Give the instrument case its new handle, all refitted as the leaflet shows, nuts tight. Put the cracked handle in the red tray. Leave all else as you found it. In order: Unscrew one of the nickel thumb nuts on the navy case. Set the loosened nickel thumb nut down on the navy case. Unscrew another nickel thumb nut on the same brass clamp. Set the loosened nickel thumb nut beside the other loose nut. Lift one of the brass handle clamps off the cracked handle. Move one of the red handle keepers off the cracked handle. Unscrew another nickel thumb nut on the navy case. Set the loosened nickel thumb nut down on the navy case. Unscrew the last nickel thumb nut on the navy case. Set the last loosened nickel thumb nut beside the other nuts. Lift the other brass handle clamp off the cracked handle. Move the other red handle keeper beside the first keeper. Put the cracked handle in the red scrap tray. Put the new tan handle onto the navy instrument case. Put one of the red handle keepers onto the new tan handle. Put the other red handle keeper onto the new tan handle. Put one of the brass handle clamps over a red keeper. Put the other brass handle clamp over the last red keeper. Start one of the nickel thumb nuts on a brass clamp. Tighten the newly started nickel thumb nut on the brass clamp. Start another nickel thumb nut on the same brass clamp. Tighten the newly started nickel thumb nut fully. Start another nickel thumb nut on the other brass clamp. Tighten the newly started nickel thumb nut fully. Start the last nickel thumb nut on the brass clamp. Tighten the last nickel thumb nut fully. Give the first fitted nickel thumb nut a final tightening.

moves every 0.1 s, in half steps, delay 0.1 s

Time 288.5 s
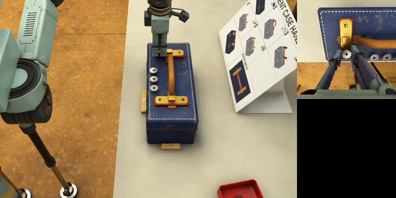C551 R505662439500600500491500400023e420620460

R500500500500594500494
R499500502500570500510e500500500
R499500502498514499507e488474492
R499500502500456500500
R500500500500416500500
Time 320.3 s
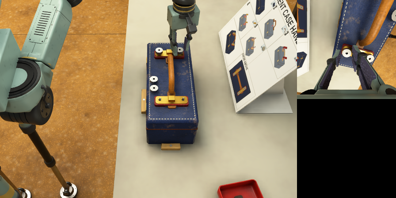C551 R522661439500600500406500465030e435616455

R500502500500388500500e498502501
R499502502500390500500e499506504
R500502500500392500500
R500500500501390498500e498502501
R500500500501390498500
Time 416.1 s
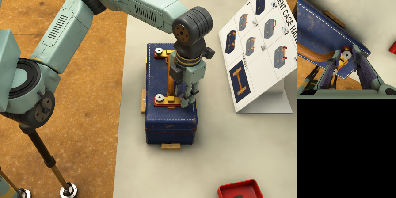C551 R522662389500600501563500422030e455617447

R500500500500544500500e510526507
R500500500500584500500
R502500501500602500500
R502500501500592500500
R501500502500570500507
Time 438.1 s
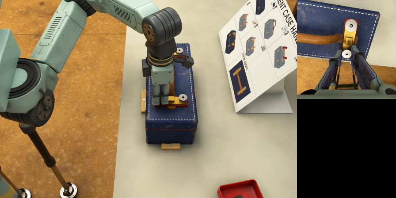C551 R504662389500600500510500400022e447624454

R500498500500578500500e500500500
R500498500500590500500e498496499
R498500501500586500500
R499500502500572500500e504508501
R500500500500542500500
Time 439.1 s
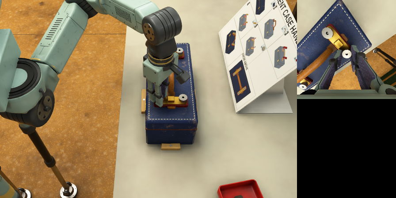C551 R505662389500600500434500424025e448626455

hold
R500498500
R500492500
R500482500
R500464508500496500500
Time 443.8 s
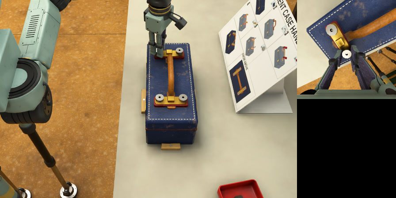C551 R505662438501600500444500417023e421625461

hold
hold
R499500502500474500510
R499500502500446500508
R499500502500422500500
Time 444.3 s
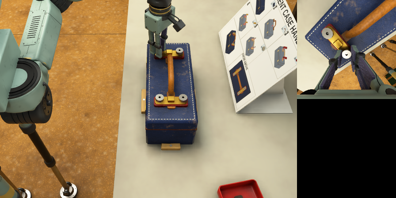C551 R505662438500600500439500420024e421626462

R500498500500410500500
R498500499500416500500
R498500499500434500500
R499500502500462500500e499496498
R500500500500486500500
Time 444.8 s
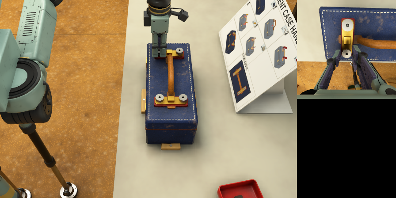C551 R505662439500600500506500400030e419619459

hold
R500500500500502500480
hold
R500500500500500500500
hold
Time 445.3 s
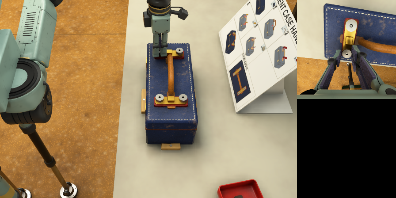C551 R505662439500600500512500401024e419619459

hold
hold
R499500502500504500500
R501500502500526500500
R499500502500552500500
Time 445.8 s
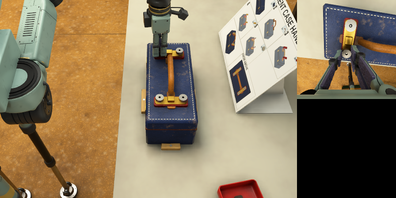C551 R505662438500600500511500401023e419619459

R499500502502578501500
R499500502502592501500
R502500501500586500500
R500500500498570499500e500498500
R499500502500542500500
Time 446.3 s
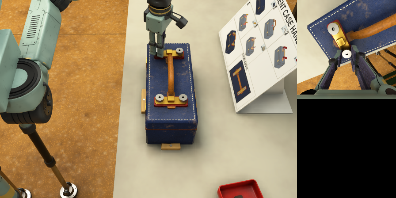C551 R505662439500600500449500414023e421626462

hold
hold
R500500500500500500500
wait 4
R500500500
hold
hold
R500500500500496500510
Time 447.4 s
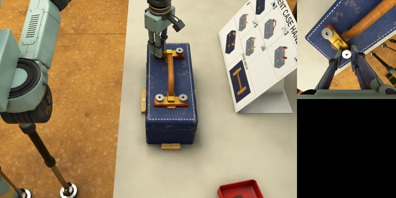C551 R505662438500600500434500425022e421625461

R499500502500474500508
R499500502500448500500
R498500501500424500500
R498500499500410500500
R500498500500418500500e495484494
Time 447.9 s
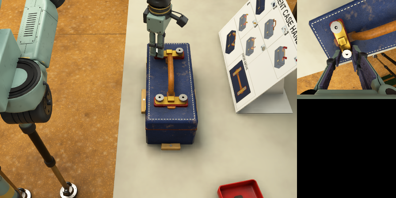C551 R505662439500600500472500404030e419621460

R500500500500434500500e503506503
R500500500500462500500
hold
hold
R500500500500500500480
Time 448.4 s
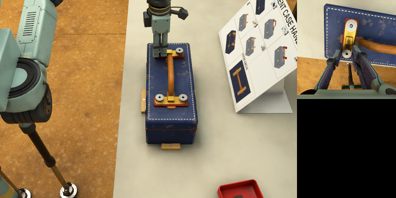C551 R505662439500600500512500401030e419619459

hold
hold
hold
hold
hold
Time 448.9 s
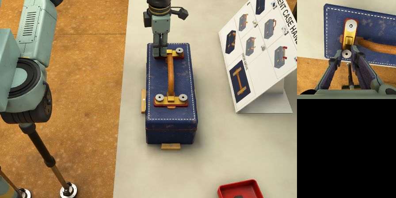C551 R505662439500600500512500401023e419619459

R500500500500504500500
R500500500500518500500
R500500500500536500500
R500500500500554500500
R498500501500564500500
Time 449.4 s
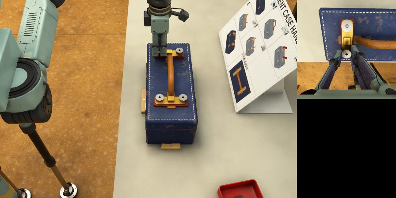C551 R505662438501600500495500400023e419621460

R498500501500562500500
R502500501500548500500
R500500500499528502500
R500500500500512500500
hold
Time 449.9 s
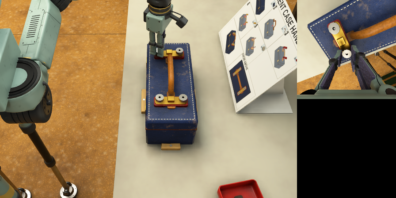C551 R505662439500600500456500410022e421625462

hold
R500500500500500500511
hold
hold
hold
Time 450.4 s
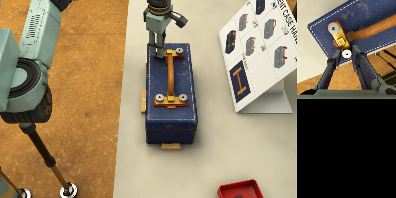C551 R505662439500600500456500410032e421626462

R500496500
R500490500
R500470500
R498446499
R487428494502500501537
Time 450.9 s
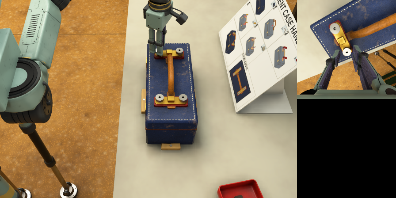C551 R505657439500600500456500410033e421624461

R469420486
R451426477e476472489
R437438473e470490497
R441456474
R456472480
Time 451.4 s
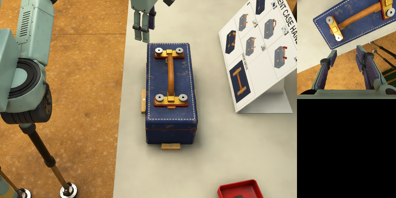C551 R494639434501600501456501410056e417617458

R474486488
hold
hold
R500500500
hold
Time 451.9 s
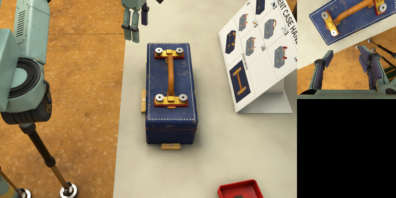C551 R489636431500600500456500410070e413616458

hold
hold
hold
hold
hold
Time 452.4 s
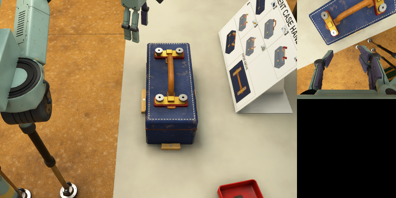C551 R489636431500600500456500410070e413616458

hold
hold
hold
hold
hold
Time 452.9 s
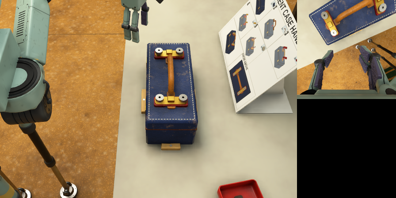C551 R489636431500600500456500410070e413616458

done
